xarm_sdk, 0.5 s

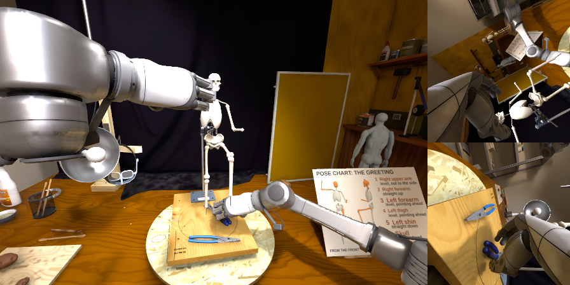R 714 -47 97, 62 29 -73, -26 95 16, 42, tips 14 21 134, 25 80 135, 7 80 135, -11 80 131. L 544 65 524, 98 -3 -18, 3 100 -1, 74, tips 11 -6 134, 25 -95 136, 7 -97 136, -12 -96 132. Base. Head 0 15. Camera 149 0 542, 96 0 -26, 0 -100 0
right.set_servo_cartesian([714.5, -47.1, 97.1, 167.5, 41.5, -173.3])
right.set_gripper_position(347)
right.move_thumb(13.8, 21.4, 134.2)
right.move_index(24.7, 80.0, 135.2)
right.move_middle(6.6, 80.0, 135.1)
right.move_ring(-11.0, 80.2, 130.9)
left.set_servo_cartesian([543.7, 65.2, 524.0, -177.2, 79.5, -178.7])
left.set_gripper_position(608)
left.move_thumb(11.2, -5.7, 134.1)
left.move_index(25.1, -95.4, 136.0)
left.move_middle(7.0, -96.9, 135.8)
left.move_ring(-11.8, -96.3, 131.6)
base.move(0.0, 0.0, 0.0)
head.move(-0.1, 15.0)

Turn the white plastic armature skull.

right.set_servo_cartesian([693.7, -52.4, 106.0, 181.1, 58.3, -166.6])
right.move_thumb(13.6, 21.0, 134.2)
right.move_middle(6.6, 79.6, 135.4)
right.move_ring(-11.0, 80.3, 130.9)
left.set_servo_cartesian([543.5, 65.3, 524.0, -177.4, 79.6, -178.8])
left.set_gripper_position(613)
left.move_thumb(11.4, -6.1, 134.1)
left.move_index(25.1, -95.5, 136.0)
left.move_middle(7.0, -96.7, 135.7)
left.move_ring(-11.7, -96.5, 131.6)
